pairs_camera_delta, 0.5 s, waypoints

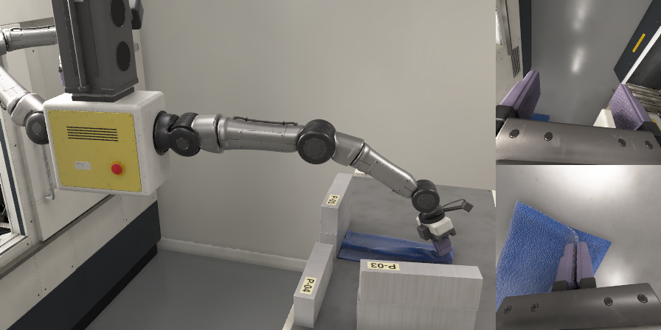R 552 236 1446, 40 88 26, 24 18 -96, 3. L -628 -307 1900, 3 93 37, 97 6 -24, 94. Camera 2082, -3 -93 -37

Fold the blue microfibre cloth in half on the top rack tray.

R: position x=+1 y=+21 z=+0 rotation rx=-0.6 ry=-0.7 rz=-0.5 grip=-3 | L: position x=+0 y=+0 z=+0
